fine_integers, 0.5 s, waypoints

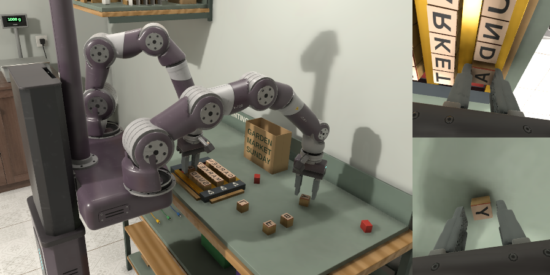R 588 -235 865, -1 1 -100, -51 86 1, 44. L 338 99 871, -1 16 -99, -100 -1 0, 29. Base. Camera -261 -966 1526, 49 78 -40, 85 -53 2
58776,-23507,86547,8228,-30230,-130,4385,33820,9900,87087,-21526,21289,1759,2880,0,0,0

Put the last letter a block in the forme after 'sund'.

58842,-23441,84441,8126,-30260,-21,4385,33863,9497,86172,-21514,21254,1718,1895,2,2,-2
